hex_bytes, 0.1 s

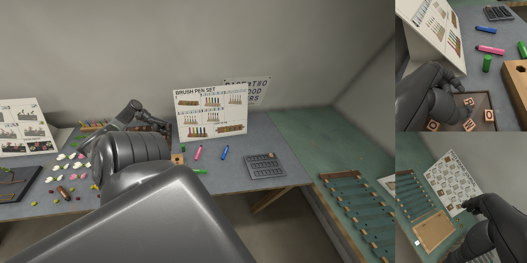R 604 190 -173, 0 100 0, 84 0 55, 96, tips 15 -12 123, 21 106 124, 4 106 125, -13 107 122, -28 104 102. L -191 621 504, 20 85 -48, -92 0 -38, 14, tips 16 -26 125, 16 -67 126, 7 -42 71, -10 -39 63, -21 -40 57. Base. Head 57 48. Camera 671, 0 75 66, 100 0 0

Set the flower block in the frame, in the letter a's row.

8008008008008008000008008008008008008008008008008008008008008008007197A375E7F76DE823DAD800800800800800800800800800800800800800800800800800800800800
